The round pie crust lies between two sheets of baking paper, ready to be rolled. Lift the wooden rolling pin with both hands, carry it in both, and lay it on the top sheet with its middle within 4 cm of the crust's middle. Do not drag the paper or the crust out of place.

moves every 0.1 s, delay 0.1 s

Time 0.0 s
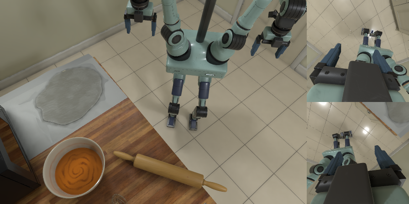C558 R492666437500600500401500514094e520647495 L626684422500600500401500515094e640648492

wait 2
R500501500e503495502 L500501500e500496502
Re506490504 Le500492503
Re509484507 Le500487505
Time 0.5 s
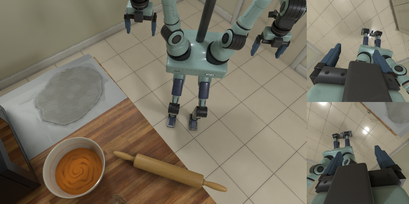C558 R492666437500600500401500514094e521646495 L626684422500600500401500515094e640647493

Re511480508 L500501500e500483505
R500501500e511476508 Le499480506
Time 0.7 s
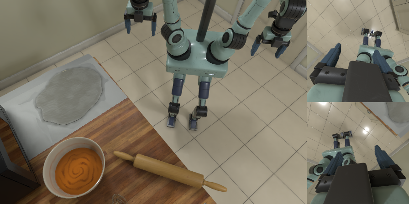C558 R492666437500600500401500514094e522643496 L626684422500600500401500515094e640645493

Re512474508 Le499477506
Re512472508 Le499475505
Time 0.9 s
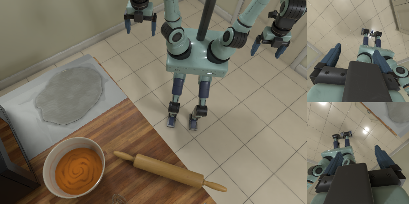C558 R492667437500600500401500514094e524638498 L626684422500600500401500515094e639641494

Re512471507 Le499474505
R500500500e511471505 Le499474504
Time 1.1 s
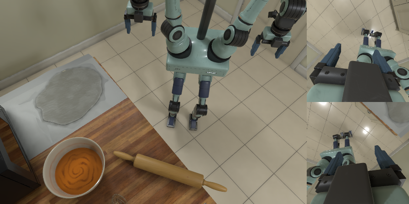C558 R492667437500600500401500514094e526634499 L626684422500600500401500515094e639637495

Re510474504 L500500500e499476503
Re508477503 Le499480502
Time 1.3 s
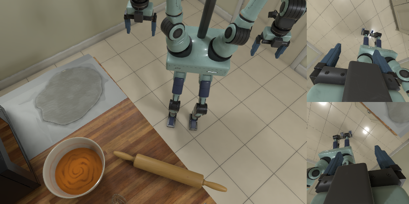C558 R492667437500600500401500514094e528629500 L626684422500600500401500515094e639632496

R500499500e507482502 Le499484501
Re505486500 L500499500e499488500
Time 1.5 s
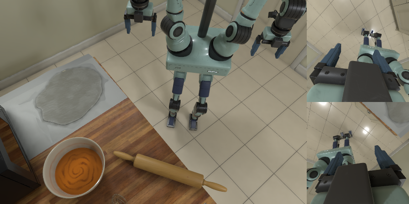C558 R492667437500600500401500514094e529627500 L626684422500600500401500515094e639631496

Le500492500
hold
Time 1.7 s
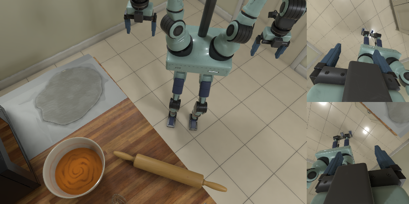C558 R492666437500600500401500514094e530623500 L626684422500600500401500515094e639627496

hold
hold
